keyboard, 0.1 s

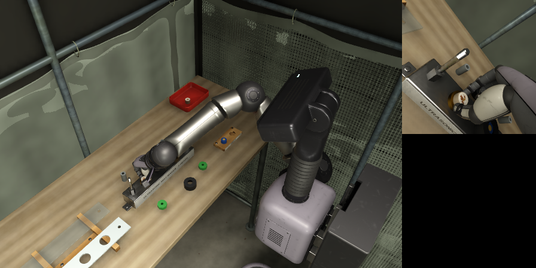R -192 915 714, 0 100 0, -78 0 62, 8, tips 13 25 104, 13 54 106, 5 37 59, -8 34 52. Base. Camera 977, -1 71 71, 100 1 0

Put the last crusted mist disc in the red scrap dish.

> d1 r8 w3 x8
